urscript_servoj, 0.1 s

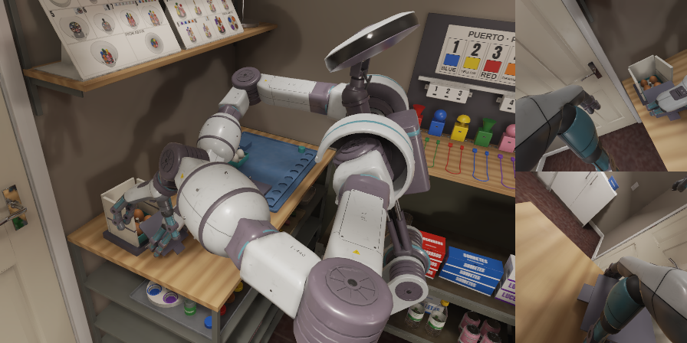R joints 113 16 -116 107 39 -43 40, 627 180 49, 32 -12 -94, 29 96 -2, 119, tips 21 -13 152, 30 135 150, 6 128 154. L joints 82 94 -52 133 70 -65 45, 547 417 304, 1 0 -100, -100 -1 -1, 119, tips 22 14 152, 30 -130 154, 6 -130 154. Torso joints 473. Base. Camera 94 1073 931, 23 -83 -51, -95 -29 5
servoj([1.9770, 0.2758, -2.0255, 1.8737, 0.6739, -0.7489, 0.6950]) # right
rq_move(0) # right
set_thumb([0.021, -0.013, 0.152]) # right
set_index([0.030, 0.135, 0.150]) # right
set_middle([0.006, 0.128, 0.154]) # right
servoj([1.4316, 1.6488, -0.9141, 2.3233, 1.2222, -1.1274, 0.7887]) # left
rq_move(0) # left
set_thumb([0.022, 0.014, 0.152]) # left
set_index([0.030, -0.130, 0.154]) # left
set_middle([0.006, -0.130, 0.154]) # left
set_torso([0.473])
set_base([0.000, 0.000, 0.0000])

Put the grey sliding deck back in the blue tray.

servoj([1.9753, 0.2751, -2.0239, 1.8778, 0.6707, -0.7547, 0.6974]) # right
rq_move(22) # right
set_thumb([0.022, -0.003, 0.155]) # right
set_index([0.029, 0.129, 0.153]) # right
set_middle([0.006, 0.125, 0.155]) # right
